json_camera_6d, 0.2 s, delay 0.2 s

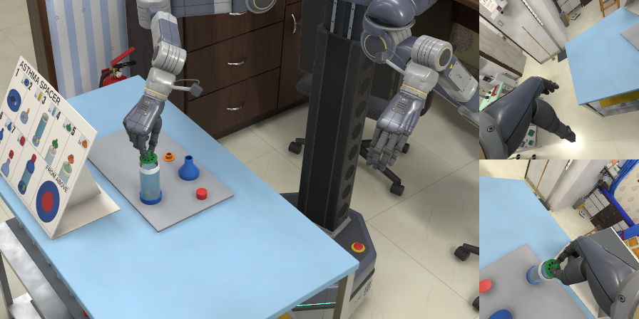R -227 -20 1761, -4 78 62, -54 51 -67, 1, tips 15 35 124, 16 57 125, 6 45 63, -10 42 56, -22 42 51. L 329 -23 1614, -4 78 63, 61 -48 63, 96, tips 15 12 123, 21 -106 124, 4 -106 125, -13 -107 122, -28 -104 102. Base. Camera 1251, 4 -78 -62
{"right": {"position": [-0.227, -0.020, 1.761], "rotation": [0.841, 0.362, -0.402, -0.540, 0.506, -0.672], "gripper": 0.001, "thumb": [0.015, 0.035, 0.124], "index": [0.016, 0.057, 0.125], "middle": [0.006, 0.045, 0.063], "ring": [-0.010, 0.042, 0.056], "little": [-0.022, 0.042, 0.051]}, "left": {"position": [0.329, -0.023, 1.614], "rotation": [-0.789, -0.406, 0.461, 0.613, -0.477, 0.629], "gripper": 0.096, "thumb": [0.015, 0.012, 0.123], "index": [0.021, -0.106, 0.124], "middle": [0.004, -0.106, 0.125], "ring": [-0.013, -0.107, 0.122], "little": [-0.028, -0.104, 0.102]}, "base": [0.000, 0.000, 0.000]}

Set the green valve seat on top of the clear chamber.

{"right": {"position": [-0.227, -0.018, 1.762], "rotation": [0.841, 0.362, -0.402, -0.540, 0.506, -0.673], "gripper": 0.000, "thumb": [0.016, 0.046, 0.121], "index": [0.018, 0.047, 0.122], "middle": [0.006, 0.044, 0.063], "ring": [-0.010, 0.042, 0.056], "little": [-0.021, 0.041, 0.051]}, "left": {"position": [0.329, -0.023, 1.614], "rotation": [-0.789, -0.407, 0.460, 0.613, -0.478, 0.629], "gripper": 0.096, "thumb": [0.015, 0.012, 0.123], "index": [0.021, -0.106, 0.124], "middle": [0.004, -0.106, 0.125], "ring": [-0.013, -0.107, 0.122], "little": [-0.028, -0.104, 0.102]}, "base": [0.000, 0.000, 0.000]}
